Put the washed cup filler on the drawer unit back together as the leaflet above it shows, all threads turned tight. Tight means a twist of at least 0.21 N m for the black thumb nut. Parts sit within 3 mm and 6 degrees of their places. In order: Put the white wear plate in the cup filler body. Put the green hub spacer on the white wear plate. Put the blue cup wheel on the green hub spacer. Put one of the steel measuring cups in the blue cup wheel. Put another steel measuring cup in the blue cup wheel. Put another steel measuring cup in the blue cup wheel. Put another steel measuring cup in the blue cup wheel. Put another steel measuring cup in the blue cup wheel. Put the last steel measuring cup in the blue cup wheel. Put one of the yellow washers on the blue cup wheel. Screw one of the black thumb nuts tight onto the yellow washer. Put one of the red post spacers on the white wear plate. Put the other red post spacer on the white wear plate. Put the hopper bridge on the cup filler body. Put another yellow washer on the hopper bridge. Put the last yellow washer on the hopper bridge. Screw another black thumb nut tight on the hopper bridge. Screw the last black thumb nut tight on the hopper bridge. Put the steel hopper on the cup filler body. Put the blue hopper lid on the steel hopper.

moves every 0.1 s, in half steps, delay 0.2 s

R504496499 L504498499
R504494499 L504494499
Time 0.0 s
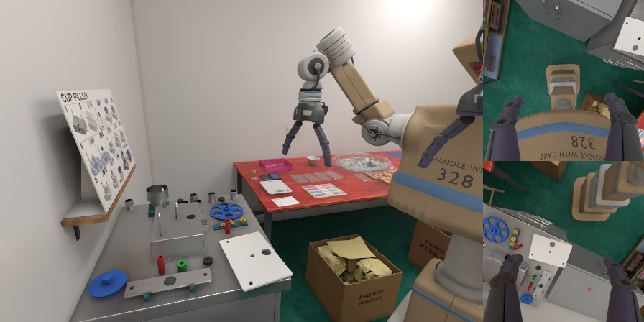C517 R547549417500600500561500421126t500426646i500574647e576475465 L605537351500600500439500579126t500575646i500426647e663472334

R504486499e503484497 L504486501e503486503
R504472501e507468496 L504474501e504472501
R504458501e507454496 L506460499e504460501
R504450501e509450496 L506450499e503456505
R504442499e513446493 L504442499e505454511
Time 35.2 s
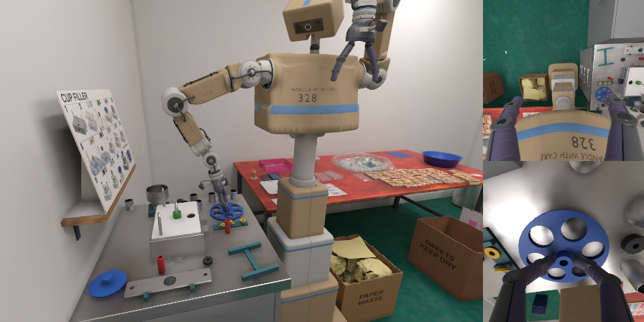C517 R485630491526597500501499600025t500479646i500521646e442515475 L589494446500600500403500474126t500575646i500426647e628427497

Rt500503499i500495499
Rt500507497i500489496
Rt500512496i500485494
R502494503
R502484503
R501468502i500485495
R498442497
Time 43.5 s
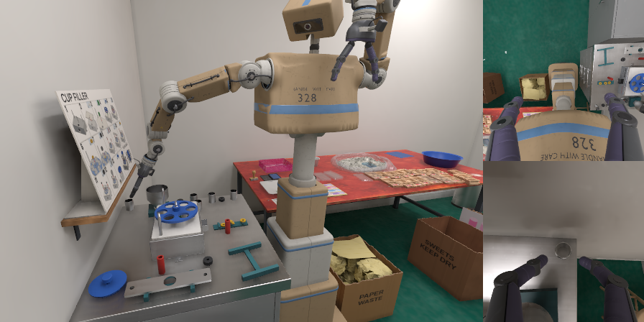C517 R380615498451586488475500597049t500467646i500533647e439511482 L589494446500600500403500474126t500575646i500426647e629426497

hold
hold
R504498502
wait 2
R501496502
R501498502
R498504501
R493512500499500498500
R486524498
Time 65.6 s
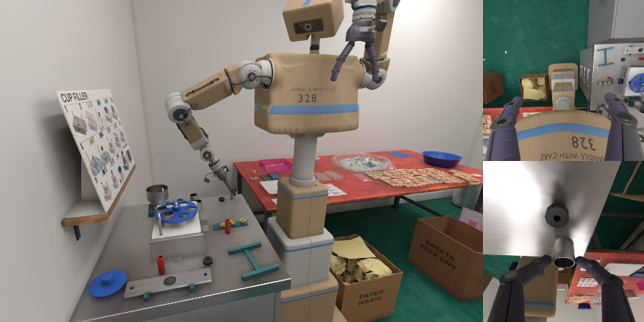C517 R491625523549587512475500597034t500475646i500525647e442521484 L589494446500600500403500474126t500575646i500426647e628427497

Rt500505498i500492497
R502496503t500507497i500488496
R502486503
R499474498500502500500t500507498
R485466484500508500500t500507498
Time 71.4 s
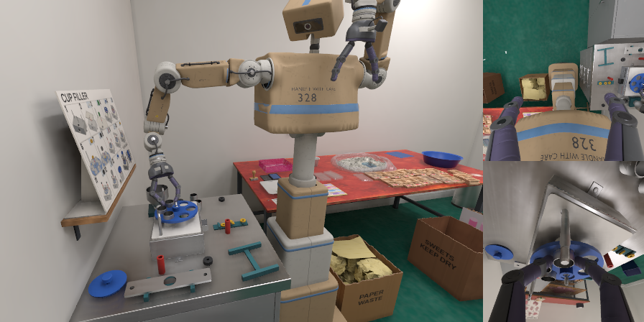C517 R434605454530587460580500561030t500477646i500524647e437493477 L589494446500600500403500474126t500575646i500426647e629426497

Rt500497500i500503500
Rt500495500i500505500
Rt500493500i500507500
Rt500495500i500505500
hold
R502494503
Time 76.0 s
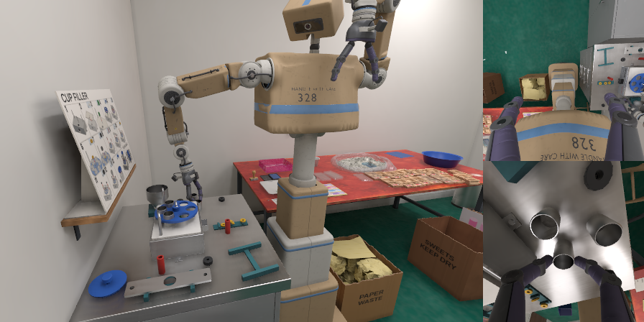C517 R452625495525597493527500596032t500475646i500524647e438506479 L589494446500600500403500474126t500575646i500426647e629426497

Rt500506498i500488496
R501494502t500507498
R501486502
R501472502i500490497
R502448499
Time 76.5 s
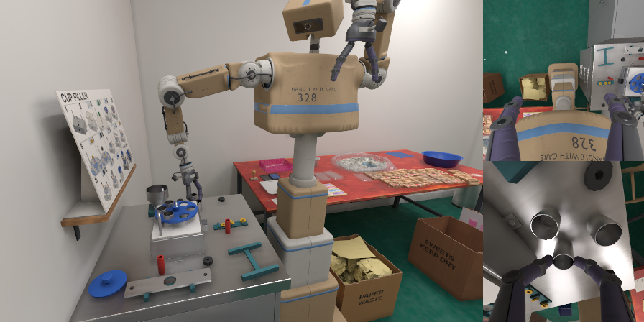C517 R452624495525597493527500596030t500476646i500523646e438505479 L589494446500600500403500474126t500575646i500426647e629426497

R501428492
R504418472498500497500
R505416454497502492500
R508424434497502490500
R508434421497504490500
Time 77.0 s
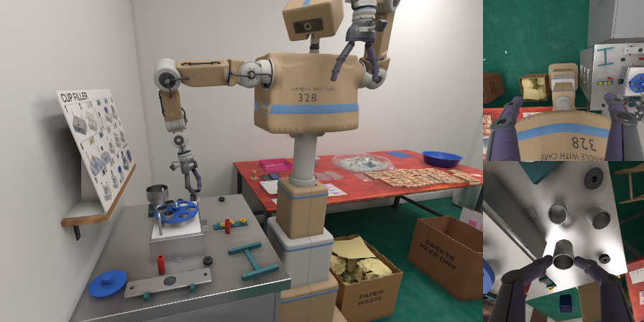C517 R452609491526596492527500596030t500476646i500523646e437492477 L589494446500600500403500474126t500575646i500426647e629426497

R509444413498504491500e511436504
R508452408498504494500
R508462404499506496500
R507472400500506500500
R503482398501506504500
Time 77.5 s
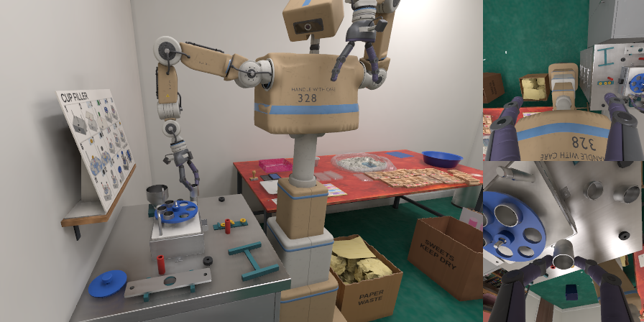C517 R454595469532594490531500595030t500476646i500523646e439472476 L589494446500600500403500474126t500575646i500426647e629427497

R495488398502508509500
R490488407502508509500
R488488421502508509500
R490488447502506506500
R494490469501504504500
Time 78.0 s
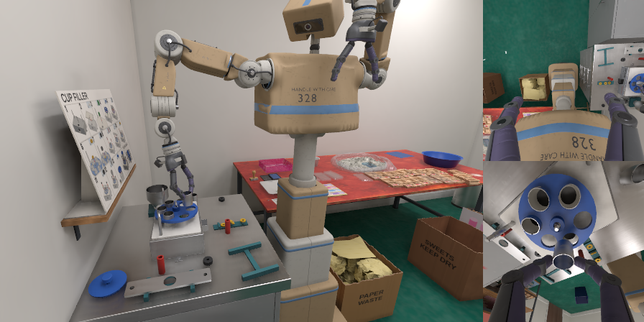C517 R452591441526596490537500593030t500476646i500523646e440472474 L589494446500600500403500474126t500575646i500426647e629426497

R498494487
hold
hold
hold
hold
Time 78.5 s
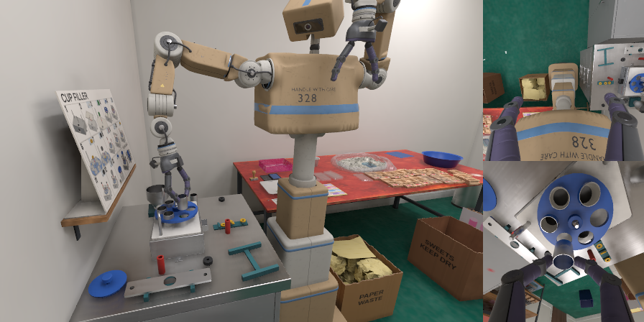C517 R451590436524597490539500592030t500476646i500523646e440473473 L589494446500600500403500474126t500575646i500426647e629426497

R504508502
R505520504
R505526504
R502524503
R502522503501500502500
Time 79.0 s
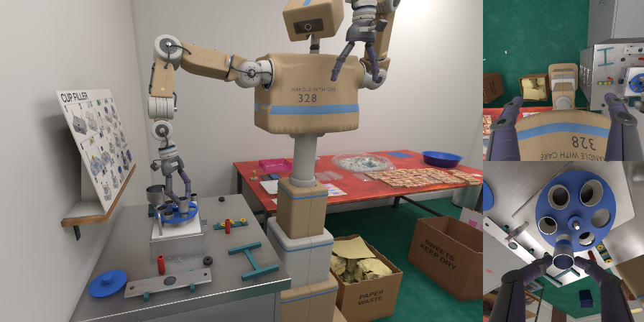C517 R452593436524597490539500592030t500476646i500523646e440475472 L589494446500600500403500474126t500575646i500426647e629426497

R502520503
R502522503
R501524502
R501526504
R501520504
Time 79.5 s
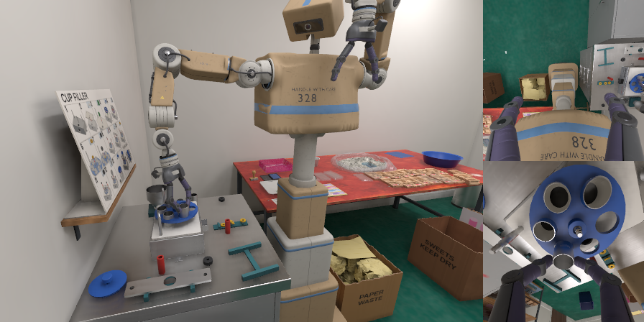C517 R452601436524597491539500592030t500476646i500523646e439483471 L589494446500600500403500474126t500575646i500426647e629426497

R501510504
hold
hold
hold
R501496502t500504499i500495499
Rt500501500i500499500
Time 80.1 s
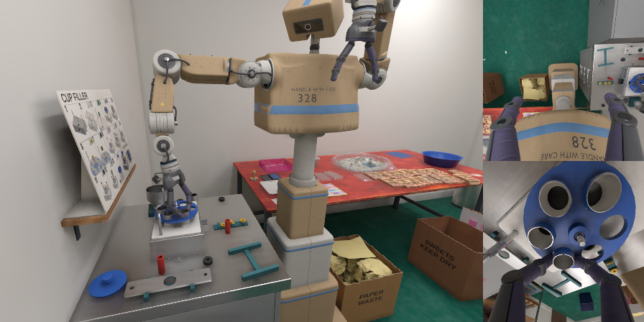C517 R452605437523597490539500592030t500476646i500523646e439486471 L589494446500600500403500474126t500575646i500426647e629426497

Rt500498500i500502500
R502496503t500496500i500504500
Rt500493500i500507500
Ri500506500
hold
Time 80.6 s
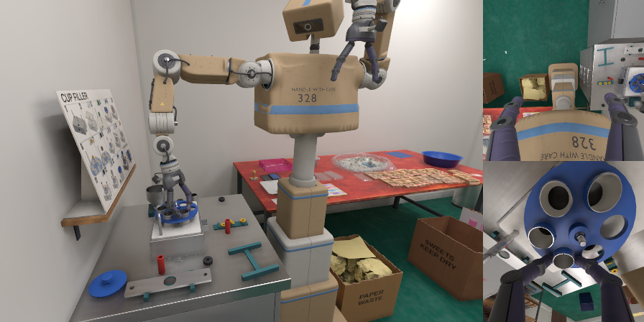C517 R452605436523597490539500592035t500474646i500526647e439486471 L589494446500600500403500474126t500575646i500426647e629426497

Rt500499500i500501500
R501490502
R501478502
R498466511t500498500i500502500
R495458526500498500500
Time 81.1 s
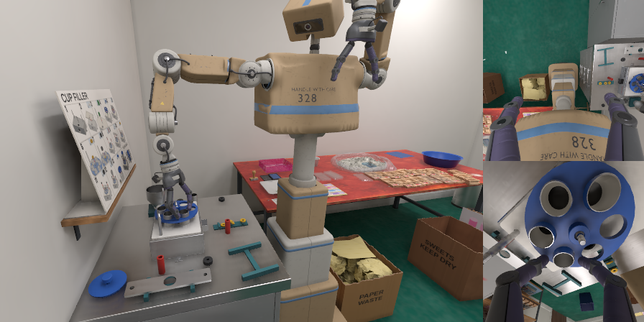C517 R451603436523597490539500592046t500468646i500531647e439485471 L589494446500600500403500474126t500575646i500426647e629426497

R485456549500496500500
R472458576500494500500
R465472597500494500500
R465494607500496500500
R471516607501496504500
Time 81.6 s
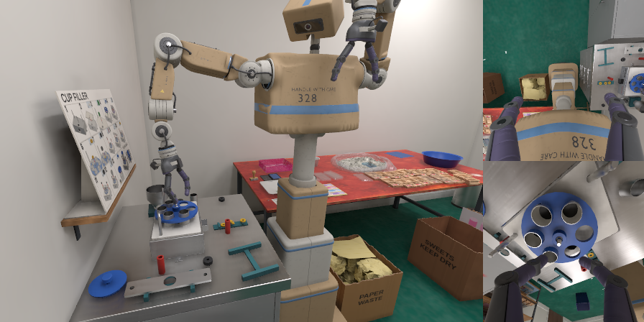C517 R447594448523597491536500593049t500467646i500533647e440473473 L589494446500600500403500474126t500575646i500426647e629426497

R476536604504494509500
R482550602505494514500
R485556599506494518500
R488558594506494521500
R491556584507492522500
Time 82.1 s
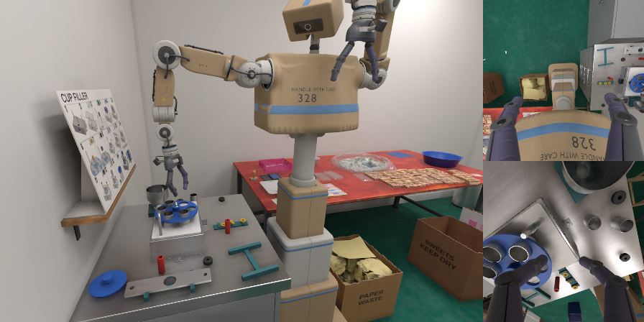C517 R440602475516599495532500595050t500467646i500533647e439476475 L589494446500600500403500474126t500575646i500426647e629427497

R495546569506494521500
R498530547504496515500
R501514527502498509500
R501504512
hold
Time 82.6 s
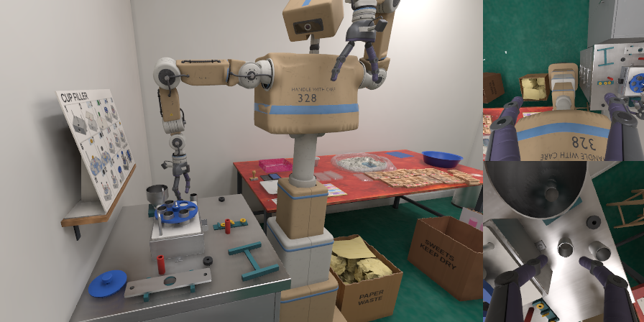C517 R437614492501600500527500596050t500467646i500533647e437490476 L589494446500600500403500474126t500575646i500426647e629427497

hold
hold
R503504500
R503514500
R504526502501500502500
R502534503
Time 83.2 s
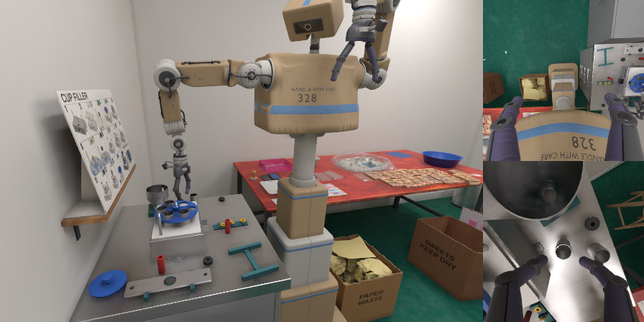C517 R437617493500600500527500596050t500467646i500533647e437493476 L589494446500600500403500474126t500575646i500426647e629427497

R501530502
R501520502
R501514502
R501512502
hold
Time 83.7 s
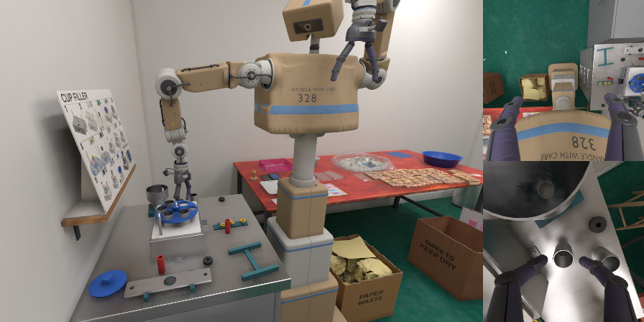C517 R437624493500600501527499596050t500467646i500533647e438500477 L589494446500600500403500474126t500575646i500426647e629427497

hold
hold
Rt500505500i500495500
hold
Rt500505500i500495500
Rt500505500i500495500
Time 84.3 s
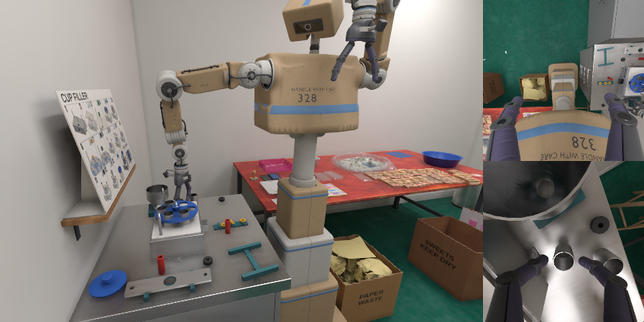C517 R437625493500600501527500596045t500469646i500531647e438501477 L589494446500600500403500474126t500575646i500426647e629427497

R502498503t500505500i500495500
Rt500505500i500495500
Rt500505500i500495500
Rt500502499i500497499
Rt500505498i500493497
Rt500507497i500489496
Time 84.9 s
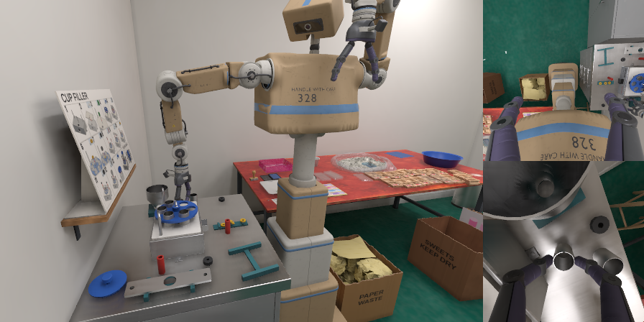C517 R437625493500600501527500596032t500476647i500525647e438501477 L589494446500600500403500474126t500575646i500426647e629427497

R501490502t500507498i500490497
R501476502
R503452498500496500500
R504426489500490500500
R508412471498482501500
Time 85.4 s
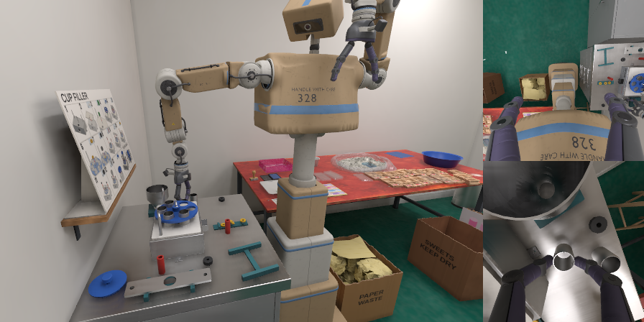C517 R437621493499600501526499597030t500477646i500524646e437496476 L589494446500600500403500474126t500575646i500426647e629427497

R513414450498472501500
R516426438500464500500
R515436434502460499500
R516442432502460499500
R519448436500460497500
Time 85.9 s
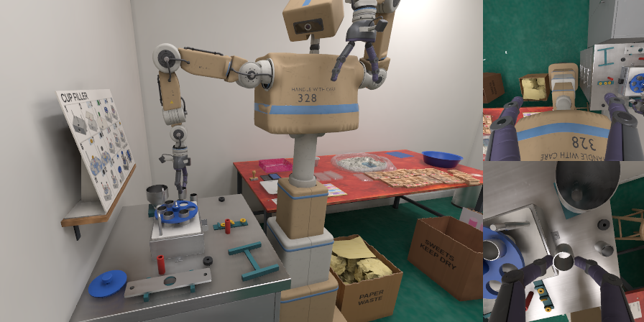C517 R440602481498600500504500600030t500477646i500524646e439478474 L589494446500600500403500474126t500575646i500426647e629427497

R521456431500462497500
R523468427500464497500
R520476434499470498500
R515482454500478500500
R511488474498488501500
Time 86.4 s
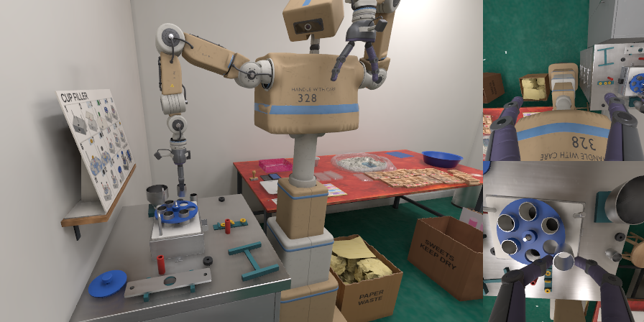C517 R445592462500600500470500595030t500477646i500524646e443466472 L589494446500600500403500474126t500575646i500426647e629427497

hold
R503496500
hold
hold
R501508502
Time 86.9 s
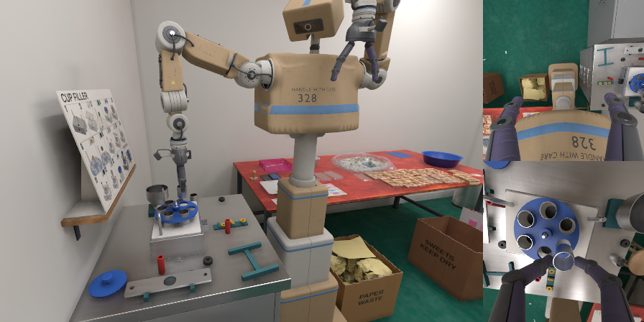C517 R446590457499600500462500593030t500477646i500524646e443465471 L589494446500600500403500474126t500575646i500426647e629426497

R503520500
R503526500
R501524502500500500500
R502522503
R501520504
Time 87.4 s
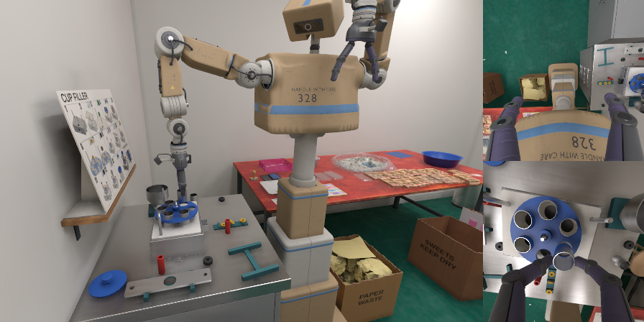C517 R446595457500600500462500593030t500477646i500524646e442469471 L589494446500600500403500474126t500575646i500426647e629427497

R501522504
R502526503
R502526503
R502520503
R502510503
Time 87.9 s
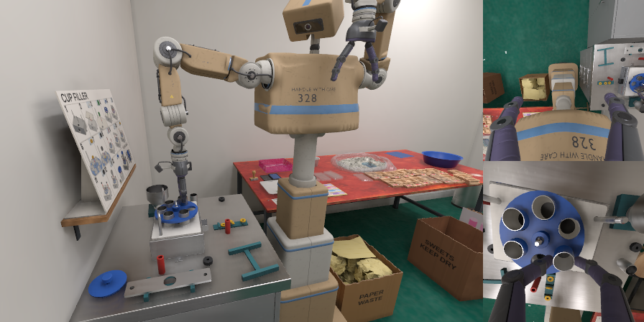C517 R446602457500600500462500593030t500477646i500524646e440476471 L589494446500600500403500474126t500575646i500426647e629426497

hold
hold
hold
R501496502t500503499i500495499
Rt500501500i500499500
Rt500498500i500502500
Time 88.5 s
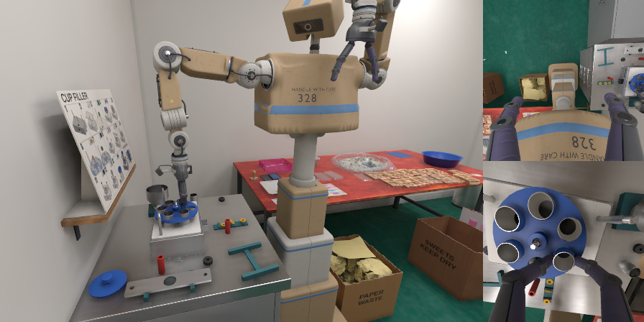C517 R446604457500600500462500593030t500477646i500524646e440480471 L589494446500600500403500474126t500575646i500426647e629426497

Rt500496500i500504500
Rt500493500i500506500
Rt500494500
hold
hold
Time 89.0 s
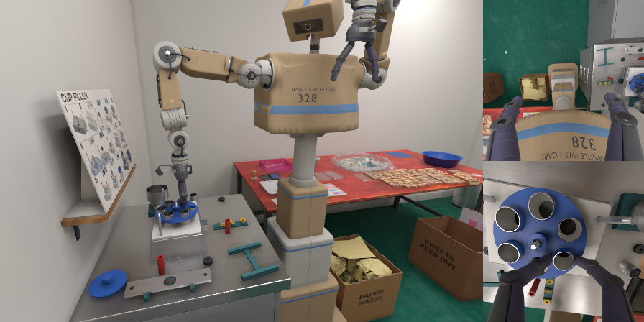C517 R446604457500600500462500593041t500471646i500529647e440480471 L589494446500600500403500474126t500575646i500426647e629426497

R501490502
R502480503
R500470510502502499500t500498500i500502500
R499466521502506496500
R494472542502514493500i500502500
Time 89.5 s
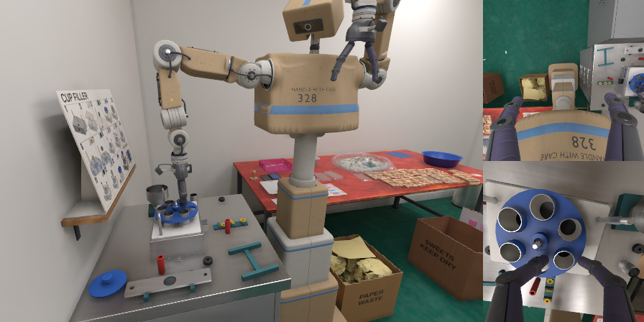C517 R446603457500600500462500593046t500468646i500531647e440478471 L589494446500600500403500474126t500575646i500426647e629426497

R492482569503522490500
R487494592503530490500
R490508603500534493500
R495520606499536496500
R499528608500534500500
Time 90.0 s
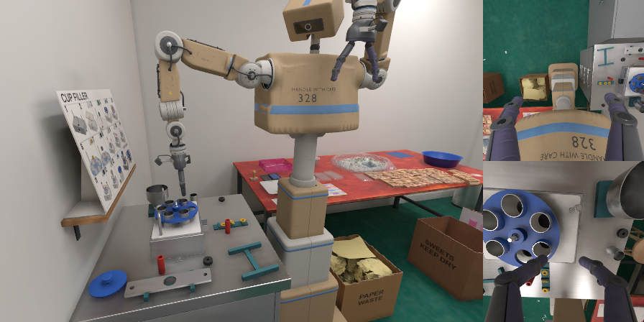C517 R444598473506600502480499598049t500467646i500533647e441472472 L589494446500600500403500474126t500575646i500426647e629426497

R501536607500534503500
R505542602499534506500
R504544595500534507500
R504542585502530509500
R504536568502522509500
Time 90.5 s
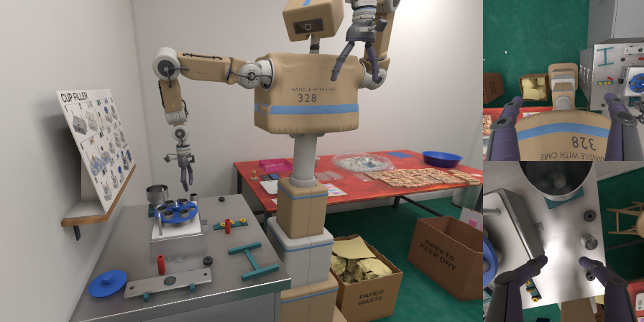C517 R443606497506600500508500600049t500467646i500533647e438485475 L589494446500600500403500474126t500575646i500426647e629427497

R505524544500514507500
R504510525501508504500
hold
hold
hold
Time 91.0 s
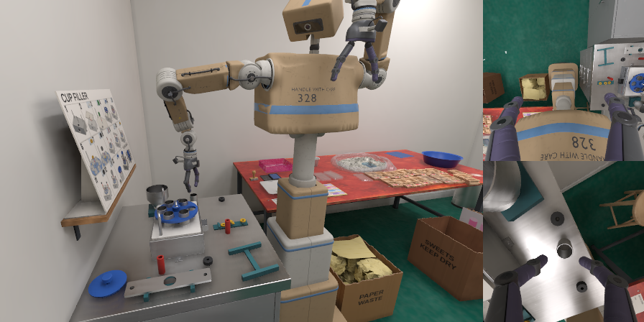C517 R444615511500600500526500596049t500467646i500533647e437500480 L589494446500600500403500474126t500575646i500426647e629427497

hold
R501498502
R501500502
hold
hold
hold
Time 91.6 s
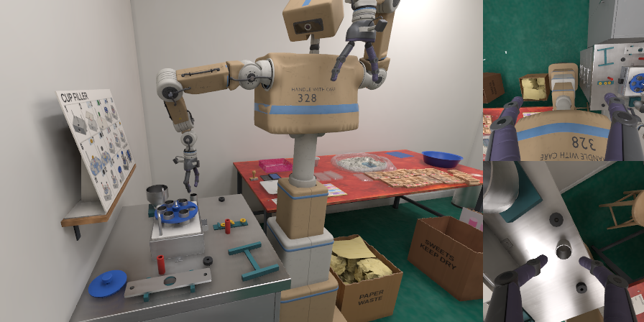C517 R444615512500600500526499596049t500467646i500533647e437500480 L589494446500600500403500474126t500575646i500426647e629427497

R504504502
R504514502498500501500
R504526502
R502532503
R502530503
R501522502
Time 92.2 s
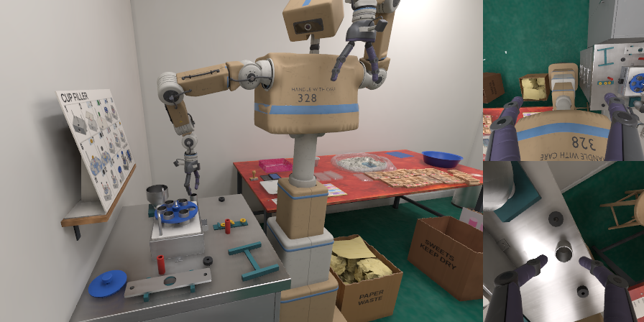C517 R444619512500600500527500596049t500467646i500533647e437503480 L589494446500600500403500474126t500575646i500426647e629427497

R501516502
R504510502
R501506502
R501500502
hold
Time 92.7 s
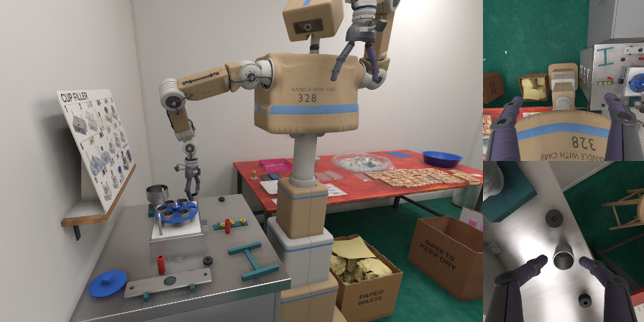C517 R444625512500600500526500596049t500467646i500533647e438509482 L589494446500600500403500474126t500575646i500426647e629427497

Rt500505500i500495500
hold
Rt500505500i500495500
Rt500505500i500495500
Rt500505500i500495500
Rt500505500i500495500
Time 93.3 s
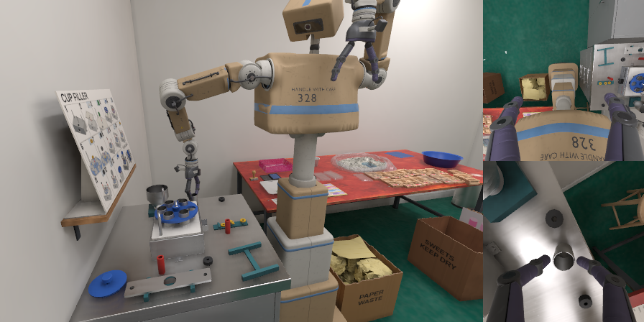C517 R444625512500600500526500596040t500471646i500528647e438509482 L589494446500600500403500474126t500575646i500426647e629427497

Rt500505500i500495500
Rt500502499i500496499
Rt500505498i500491497
Rt500506498i500490497
R501496502t500508498i500490497
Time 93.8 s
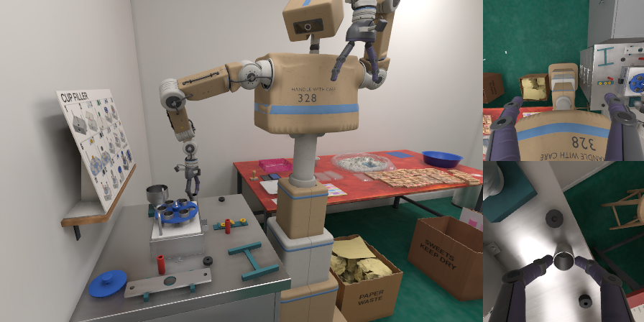C517 R444625512500600500526500596032t500476646i500525647e438509482 L589494446500600500403500474126t500575646i500426647e629427497

R501484502
R501466502t500507498
R502438499500502500500
R502416493500504500500
R504400479500508500500
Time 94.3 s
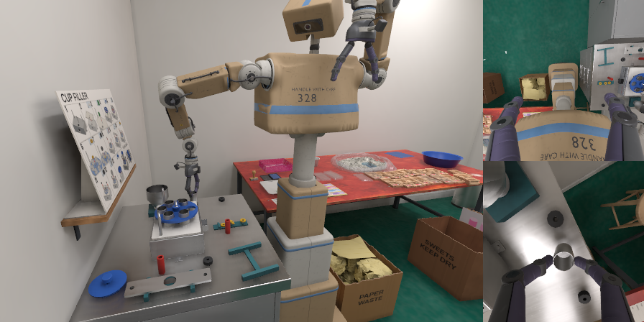C517 R444619511500600500527500596031t500476646i500524646e437503480 L589494446500600500403500474126t500575646i500426647e629427497

R508398461500514503500
R510412437500520503500e511382479
R513426418500526500500e521384481
R516446402499532498500e525400486
R517464397499534496500e525428486
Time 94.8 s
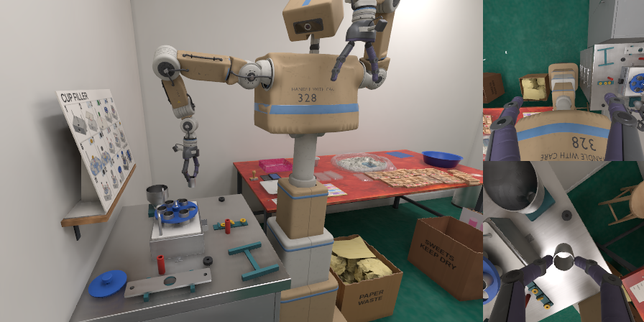C517 R446596498497600501541501591031t500476646i500524646e439476474 L589494446500600500403500474126t500575646i500426647e629426497

R518478391499534496500
R521488391498532497500
R524490389499532498500
R525488393499530498500
R524490399500528500500
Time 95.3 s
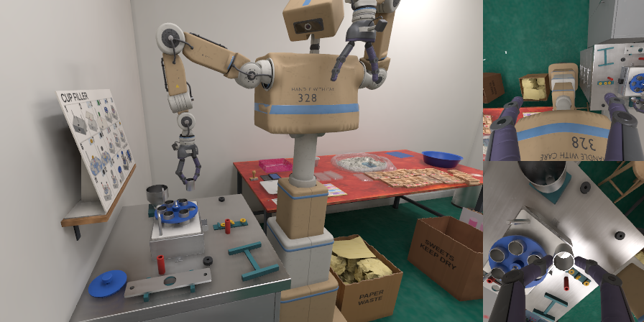C517 R451591470500600500566500575031t500476646i500524646e444464471 L589494446500600500403500474126t500575646i500426647e629426497

R522494410500526500500
R513498435498520501500
R508502461498512501500
R505500484500506500500
hold
